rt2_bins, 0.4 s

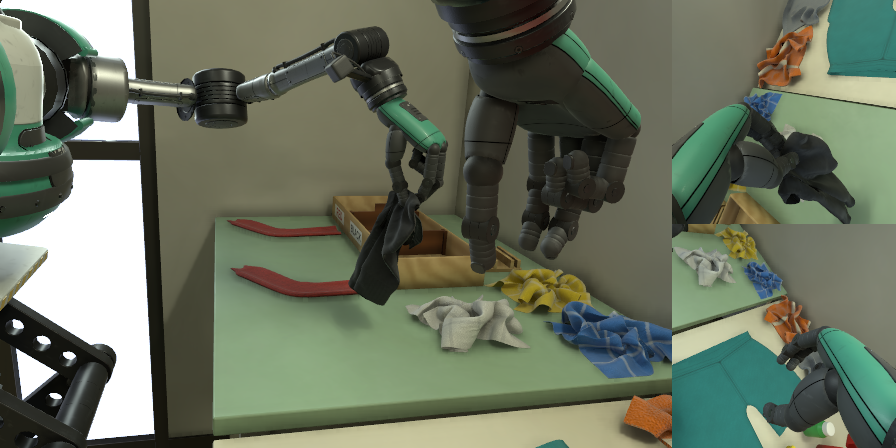R 503 -380 278, -1 1 -100, 89 45 0, 49, tips 15 15 125, 23 79 126, 6 79 126, -10 40 66, -22 39 59. L 578 21 217, -4 9 -100, -77 64 9, 0, tips 21 -45 122, 17 -59 126, 5 -49 122, -10 -43 56, -22 -42 51. Base. Camera 312 -685 377, 22 94 -26, 98 -21 4

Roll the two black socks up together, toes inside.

0 128 128 128 128 128 128 124 128 128 128 128 128 128 128 128 128 128 128 128 128 128 128 117 134 127 130 112 90 255 128 128 128 128 128 128 128 128 128 128 128 128 128 128 128 128 128 128
